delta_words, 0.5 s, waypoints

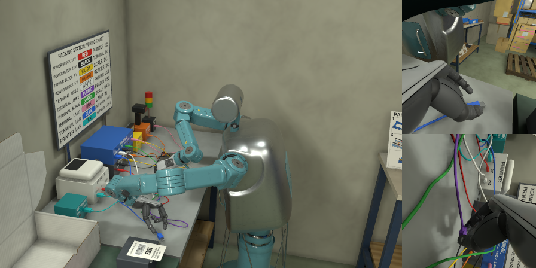R -158 935 1710, -35 64 68, -89 -1 -45, 5, tips 15 33 124, 15 60 126, 7 44 64. L -119 932 1266, 37 71 -61, -85 0 -52, 17, tips 15 -24 125, 15 -69 125, 7 -43 74. Base. Camera 974, 2 40 92, 100 -4 0

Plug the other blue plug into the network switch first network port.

R right 0 close 5t501508498i501492498m500500501 L right 1 down 28 cw 1 close 1i500500500m500500500 B500500500
